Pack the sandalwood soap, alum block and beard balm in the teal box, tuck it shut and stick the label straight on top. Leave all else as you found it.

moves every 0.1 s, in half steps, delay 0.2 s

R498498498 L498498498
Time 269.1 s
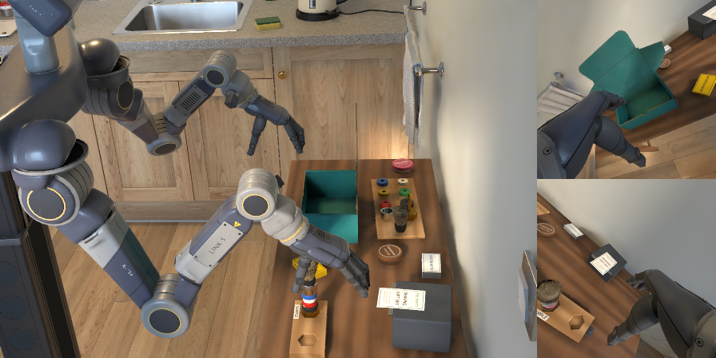C529 R516708519500600500600500500096t515488623i521606624m504606625r487607622l472604602e442716522 L493703649500600500400500500096t515512623i521394624m504394625r487393622l472396602e419704682

hold
Li501500500r500511501l500502501
R498500500 Li502500500m501500500r500542494l502524507
Li502500500m502500500r502563467l506554496
Lr503549448l507560467
Ll504536455
Ll501509467
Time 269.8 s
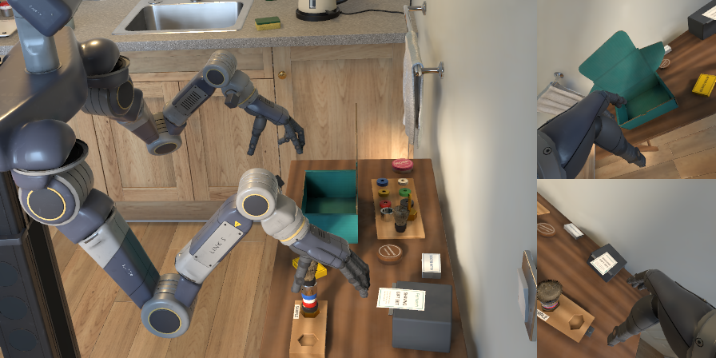C529 R516708519500600500600500500096t515488623i521606624m504606625r487607622l472604602e442716522 L493703649500600500400500500096t515512623i523395624m505394625r489452600l476440604e419704682

Ll500499488
Lr500499495l501500495
Ll501499496
Ri501500500r500489501l500498501 Ll500499497
Ri502500500m501500500r500458494l502476507
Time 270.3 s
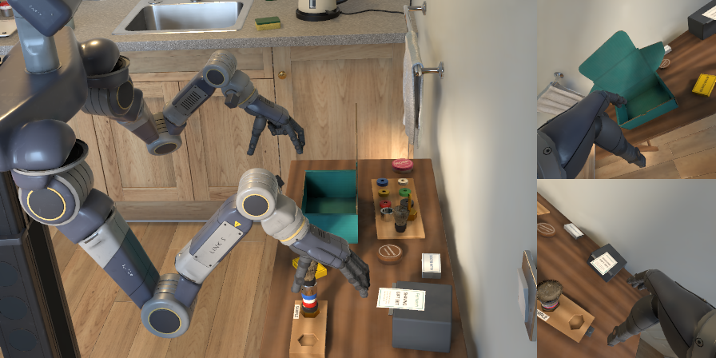C529 R516708519500600500600500500096t515488623i521606624m504606625r487607622l472604602e442716522 L493703649500600500400500500096t515512623i523394624m506394625r490460568l479462561e419704682

Rm502500500r502437467l506446496
Rm502500500r503452448l507440467
Ri501500500l505464455
Rl501491467
Rl500501485
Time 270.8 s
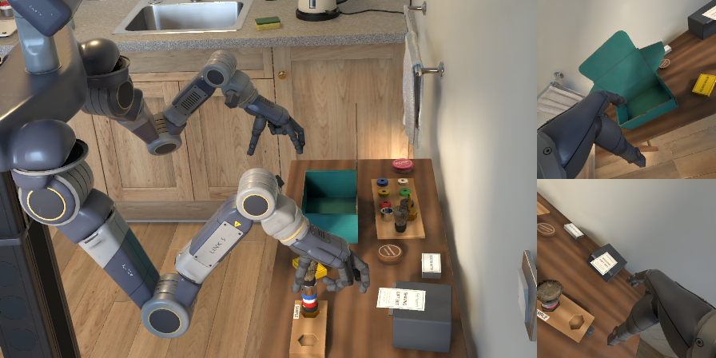C529 R516708519500600500600500500096t515488623i523606624m506606625r489542589l477547595e442716522 L493703649500600500400500500096t515512623i523394624m506394625r490460566l479461559e419704682

Rt500501500m500499500r500500498l500501496 Lt500499500m500501500
R504498498r500500496l500501497 L499496508
R512498499r500500498 L497488520
R524500499r500500498 L497478540
R538500500 L498468560t501500500
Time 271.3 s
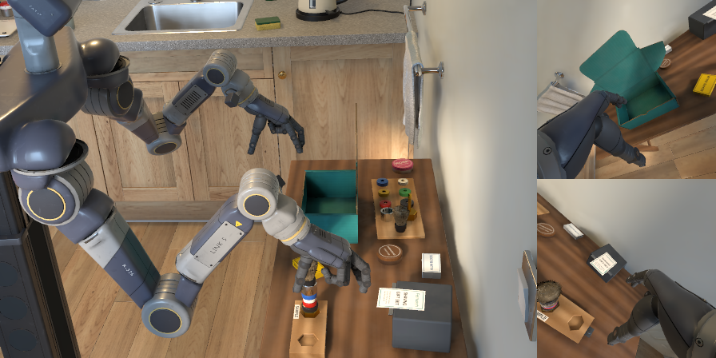C529 R517708519500600500600500500096t515489623i524605624m506606625r490540568l478539560e442716522 L493703650500600500400500500096t515511623i523394624m506395625r490460566l479461559e419704682

R538498500 L498468560t500501500
R528498500 L499476546
R516498499 L498486524
Lt500499500
L498498500
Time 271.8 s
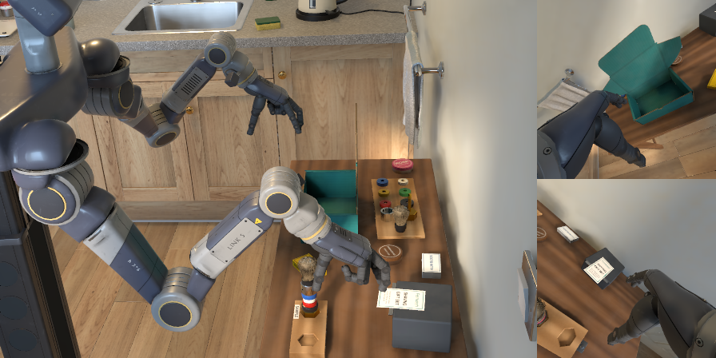C529 R525708520499600500600501500096t515489623i524605624m506606625r490540567l478539559e447712521 L493697663500600500400500500096t515512623i523394624m506395625r490460566l479461559e417700686

hold
hold
R498500498 L498498498
hold
R496500496 L496496496
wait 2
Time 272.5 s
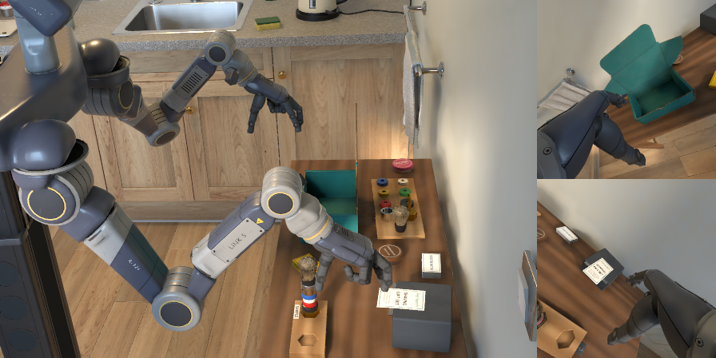C529 R526708519500600500600500500096t515489623i524605624m506606625r490540567l478539559e447712521 L493696664500600500400500500096t515511623i523394624m506395625r490460566l479461559e417699687

hold
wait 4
B502505498
B508515494
B515528488
B521540483
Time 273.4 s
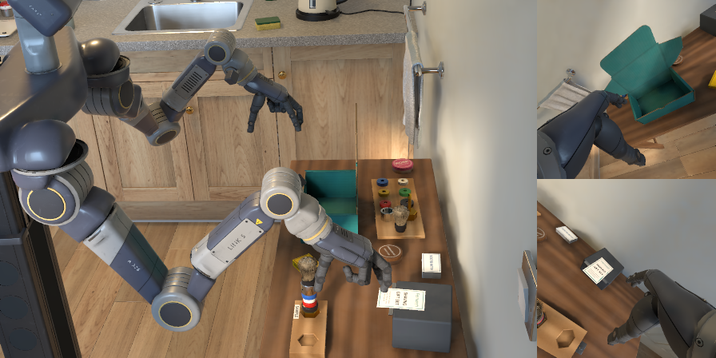C529 R526708519500600500600500499096t515489623i524605624m506606625r490540567l478539559e447712522 L493695664500600500400500501096t515511623i523394624m506395625r490460566l479461559e418699687

B525548480
B527550479
B527549480
B523543482
B518534485
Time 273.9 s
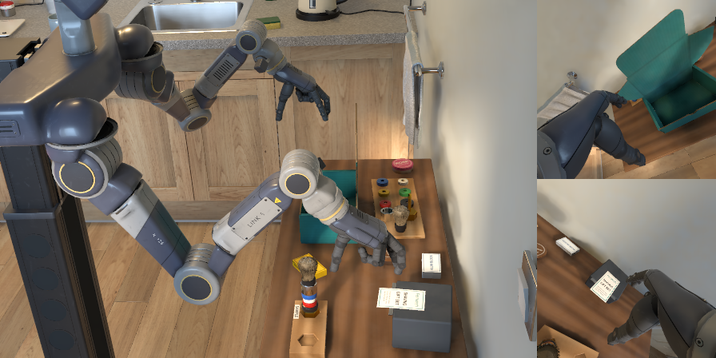C529 R534708532500600500600500493096t515489623i524605624m506606625r490540567l478539559e456712539 L511696679500600500400500506096t515511623i523394624m506395625r490460566l479461559e436699706

B511521490
B505509496
hold
hold
hold
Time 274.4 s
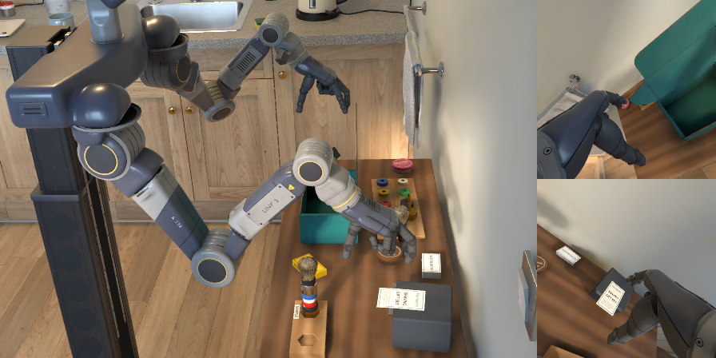C529 R540708541500600500599500488096t515489623i524605624m506606625r490540567l478539559e462712551 L524696688500600500401500511096t515511623i523394624m506395625r490460566l479461559e451699719

hold
hold
hold
hold
hold
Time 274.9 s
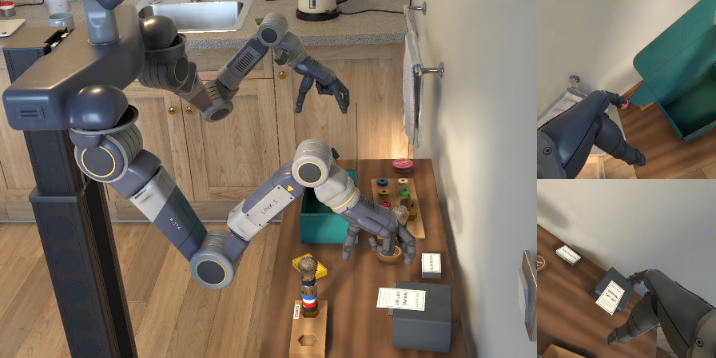C529 R540708541500600500599500489096t515489623i524605624m506606625r490540567l478539559e462712551 L524696688500600500401500511096t515511623i523394624m506395625r490460566l479461559e451699719

hold
hold
hold
hold
hold
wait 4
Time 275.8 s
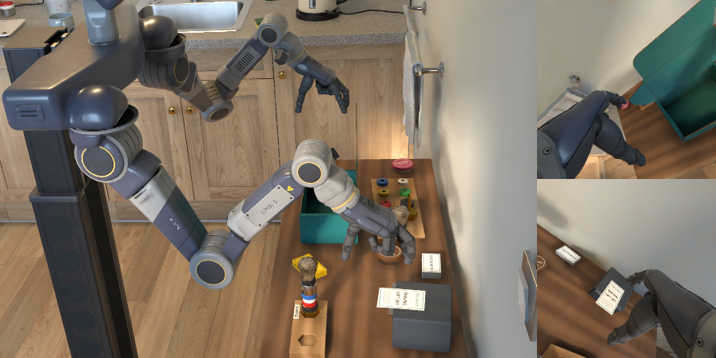C529 R540708540500600500599500489096t515489623i524605624m506606625r490540567l478539559e462712551 L523696688500600500401500511096t515511623i523394624m506395625r490460566l479461559e451699719

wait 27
R502502504500496498500t500504501i500495501m500497500
R507506512498490498500t500508502m500498500r500500499
R513512521496480496500t500512503i500494502m500496501r500500498l501500499
R520518531494472494500t500501500i500499500m500497500r500501500l501500500
R524520535494468494500
R524520537494466494500l500500501
R524522539492466493500t500498500
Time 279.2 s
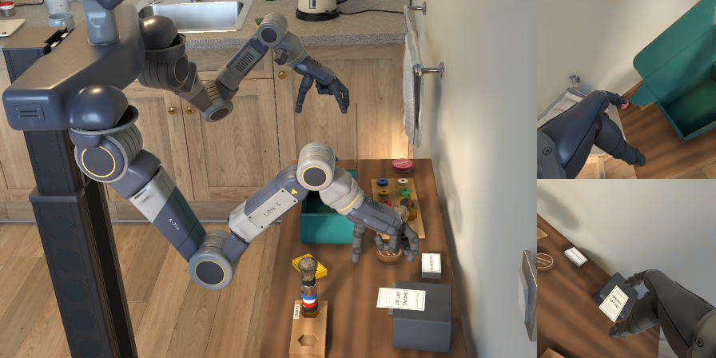C529 R542710544502600498600498499088t515498625i524600626m506602626r490540565l479539559e461713552 L523696688500600500401500511096t515511623i523394624m506395625r490460566l479461559e451699719

R524522539492466493500
R526522536494466494500
R526522536494466494500
R524522537494466492500
R524522537494466492500
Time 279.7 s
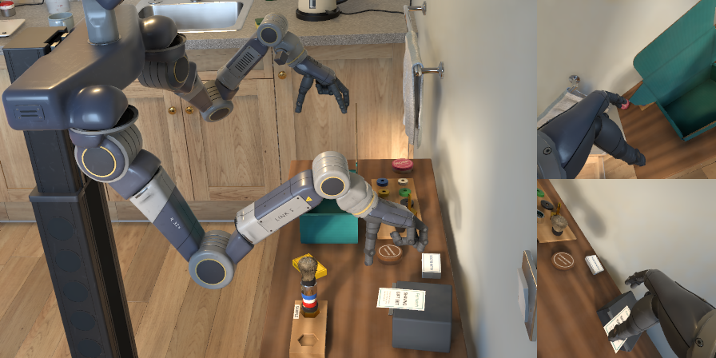C529 R551717555509599491594494534092t515493624i524600625m506600625r490541567l479539560e462713552 L523696688500600500401500511096t515511623i523394624m506395625r490460566l479461559e451699719

R524522537494466492500
R524522535494466492500
R524522535492466493500
R526520536492466493500
R526520536494466494500
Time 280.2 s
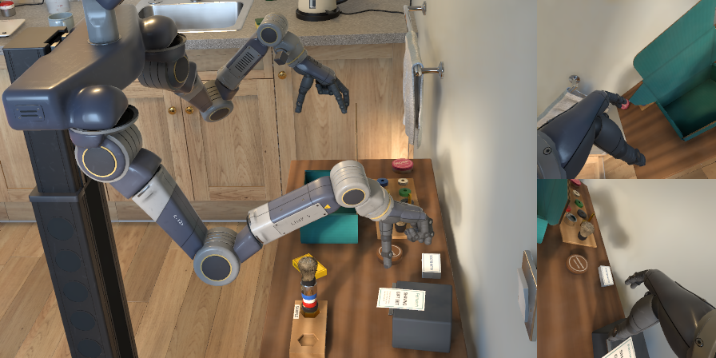C529 R559723565518598489577493563092t515493625i524600625m506600625r490541567l479539560e464711552 L523696688500600500401500511096t515511623i523394624m506395625r490460566l479461559e451699719

R524522537494466494500
R524522535494466492500
R524522535494466492500
R524520537494466494500
R524520537494466494500
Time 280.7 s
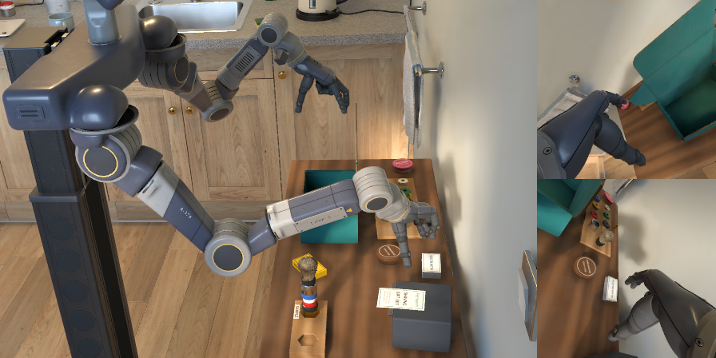C529 R567730576527596489552495585092t515493625i524600625m506600625r490541567l479539560e470706553 L523696688500600500401500511096t515511623i523394624m506395625r490460566l479461559e451699719

R524520533494468492500
R522520531494470492500
R515514521494478496500
R509506513498486498500
R502500504500494498500
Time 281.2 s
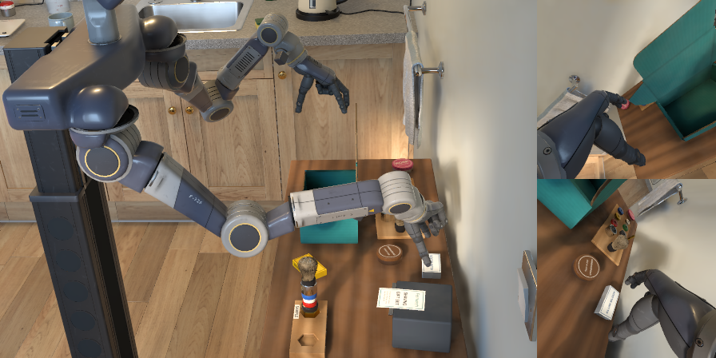C529 R574736585535593493523499597092t515493625i524600625m506600625r490541567l479539560e478697556 L523696688500600500401500511096t515511623i523394624m506395625r490460566l479461559e451699719

R498498500500498498500
hold
hold
hold
hold
